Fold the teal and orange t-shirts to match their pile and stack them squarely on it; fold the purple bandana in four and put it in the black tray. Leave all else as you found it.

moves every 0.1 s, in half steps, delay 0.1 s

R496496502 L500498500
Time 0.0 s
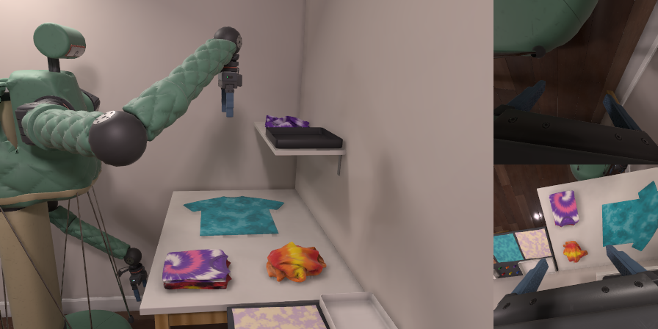C516 R483543532500600500483500599110e427542434 L368796649516599499502501600110e253674656

B502496500
B506487500
B512476500
B518466500
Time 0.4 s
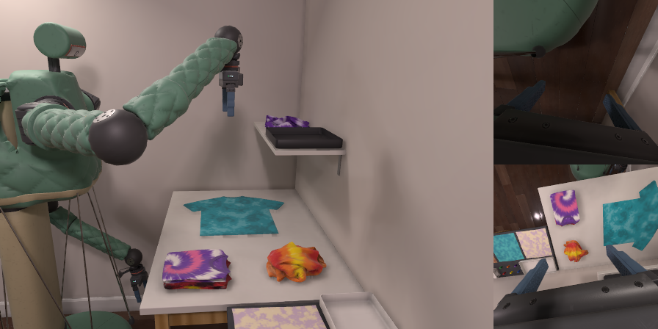C516 R485542529500600500483500599110e431543429 L371796644516599498502501600110e257674650

B520460501
B521457501
B521458500
B518465500
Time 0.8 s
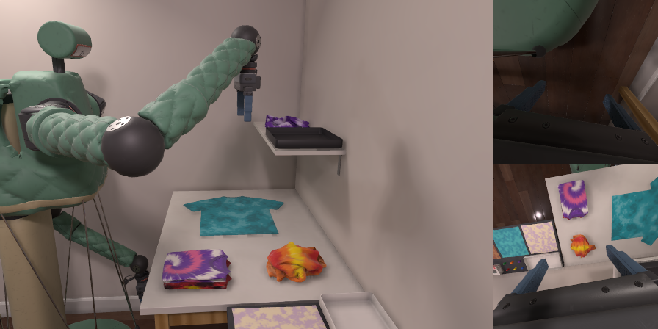C516 R499544511499600500483499599110e443543413 L383796628516599499502500600110e269674634

B513475500
B506487500
hold
hold
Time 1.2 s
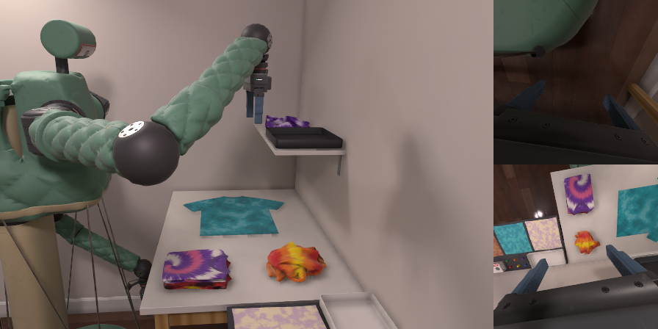C516 R503543506500600500483500598110e448542408 L388796622516599499502501600110e273674629

hold
R504502494
hold
hold
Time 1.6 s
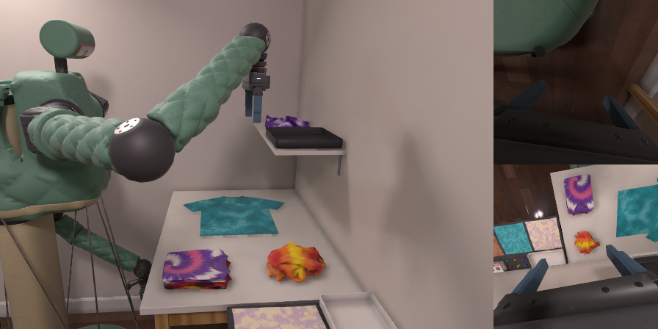C516 R503543505500600500483500599110e448543407 L388796622516599499502501600110e273674628

hold
hold
hold
R498490500e500496500 L500492500e504494498
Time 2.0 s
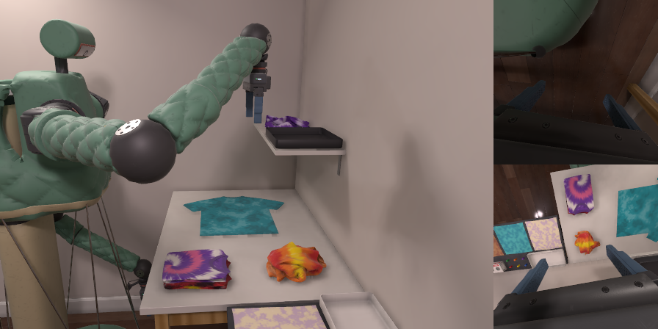C516 R503543506500600500483500598110e448542408 L388796622516599499502501600110e273674628

R498480500e500486500 L500480500e504484498
R498468500e500474500 L500468500e504472500
R496458502e502464502 L498460500e504464500
R496450504e502458502 L498452500e502458500
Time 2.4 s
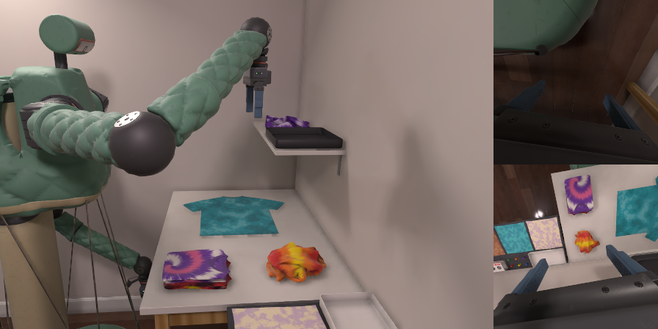C516 R503537505500600500483500599110e448537407 L388790622516599499502501600110e273668628

R496442504e504456504 L500444500e498456500
R496446502e502458502 L500448500e500458498
R496456502e500462500 L498458500e504462498
R498458502e500462500 L498460500e504462500
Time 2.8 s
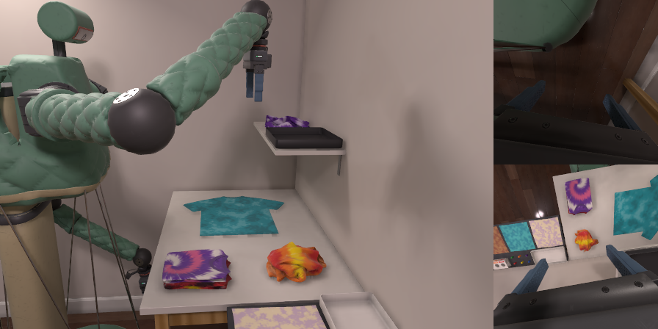C516 R503526506500600500483500599110e448527408 L388779622516599499502501600110e272658628

R498458502e502464500 L498460500e504462500
R496456502e502462502 L500458502e504462498
R496458502e500464500 L500460502e504462498
R496456502e500462500 L498458500e504462500
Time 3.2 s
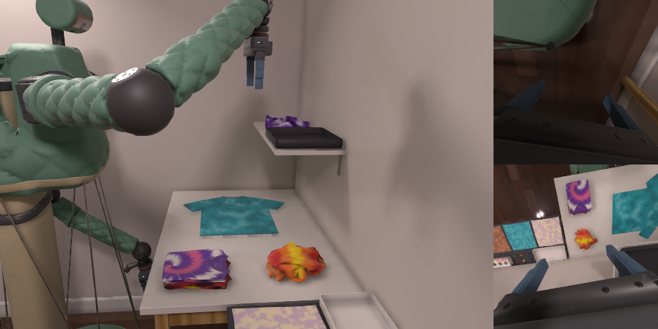C516 R503518506500600500483500599110e448518408 L388770622516599499502501600110e272649628

R496460502e500464500 L498462500e504462500
R496458502e502464502 L498460500e506462500
R496452502e502460502 L500454500e504458498
R496454502e502460502 L500456502e504460498
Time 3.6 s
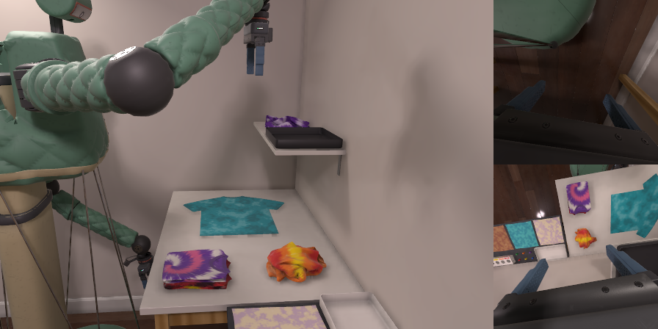C516 R503509505500600500483500598110e448509408 L388762622516599499502501600110e272640628

R496454502e502460502 L498458502e504462500
R496456502e502462502 L498458500e504462500
R496456502e502462502 L498458500e504462498
R496458502e502462500 L500458500e506462498
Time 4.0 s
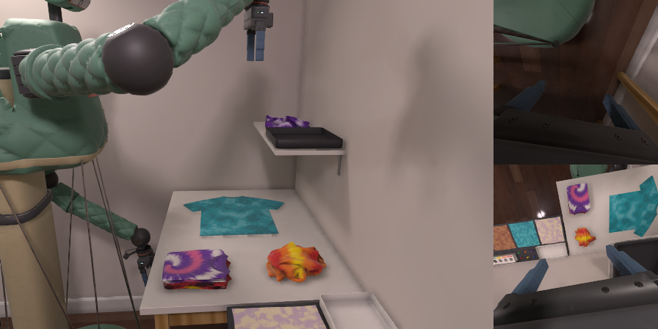C516 R503500505500600500483500598110e448500408 L388753622516599499502501600110e272632628

R496460502e500462500 L500462500e508462499
R496468502e500466498 L498470500e510464499
R498478502e500476500 L498478502e508474499
R496490504
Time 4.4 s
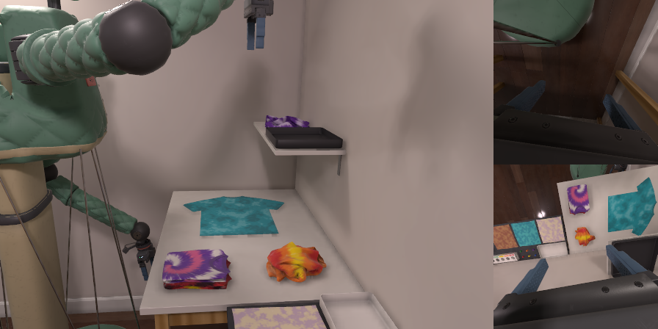C516 R503493505500600500483500598110e448493407 L387746622516599499502501600110e273624628

hold
hold
hold
hold
L500498500e507502515
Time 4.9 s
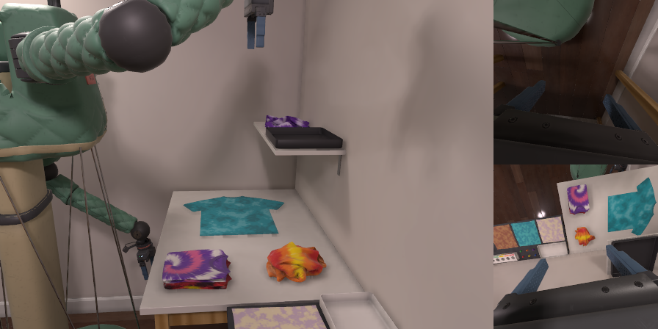C516 R503493506500600500483500598110e448493407 L388746622516599499502501600110e273624628

Le510502547
R498496502 Le514500571
Le518500579
Le520498579
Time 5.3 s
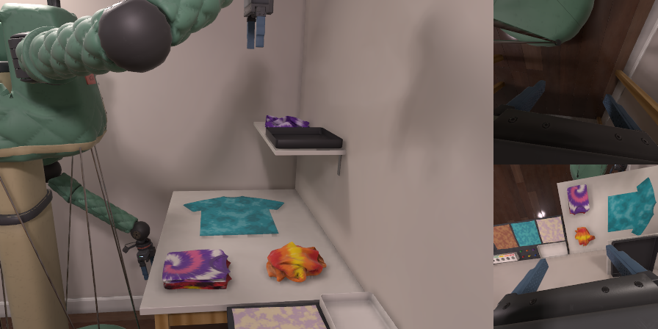C516 R503493505500600500483500599110e448492407 L388746622516599499502500600110e275623642

Le524498574
Le528496574
Le532496574
L498498500e536496571
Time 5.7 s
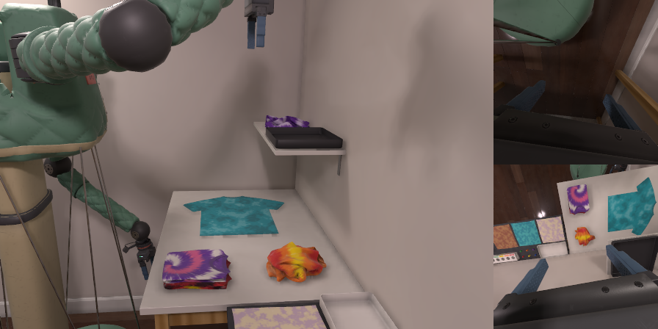C516 R503493506500600500483500598110e448493407 L388746622516599499502500600110e280622657

Le537494567
Le541492567
Le543492563
Le547492561
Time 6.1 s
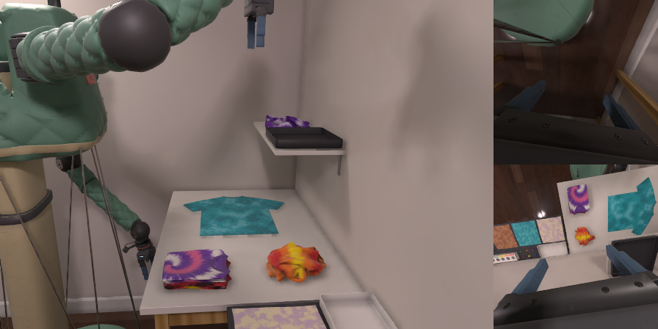C516 R503493506500600500483500598110e447492407 L388746622516599499502500600110e288621672

Le547492559
Le549492556
Le552492554
Le554490550
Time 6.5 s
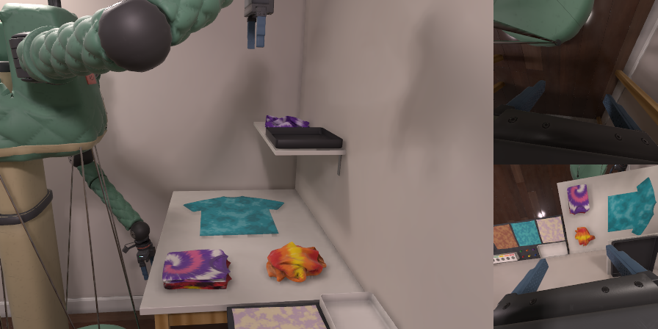C516 R503493506500600500483500598110e447493407 L388746622516599499502500600110e297619684

Le556490548
Le556490544
Le557490540
R494496502500500500460 L498496500498500500460e557488538
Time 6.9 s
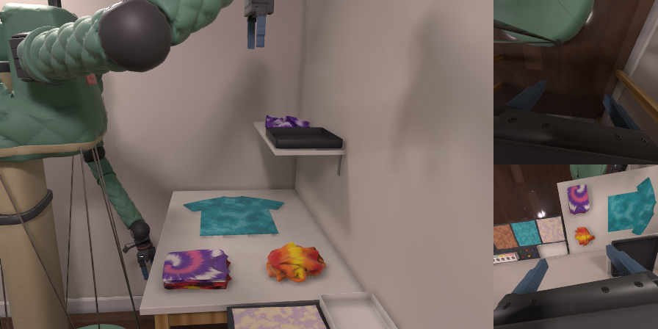C516 R503493506500600500483500598110e447493407 L388746622516599499502500600110e307616693

R496496502500500500460 L498498500500500500460
R496496504500500500460 L500498498500500500460
R496496504500500500460 L500498500500500500460
R496496502500500500474 L500498502500500500460
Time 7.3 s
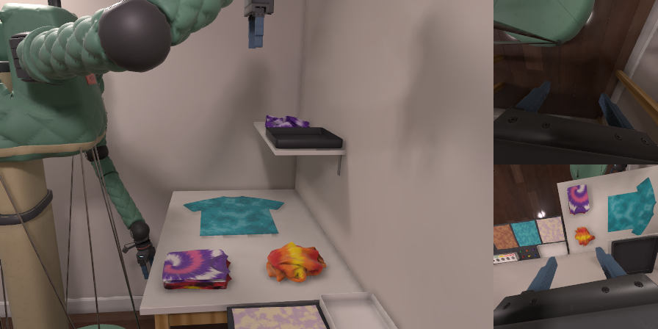C516 R503493506500600500483500599056e447493407 L388746621516599500502500600072e307616693

L498498500500500500470
hold
hold
B500499500
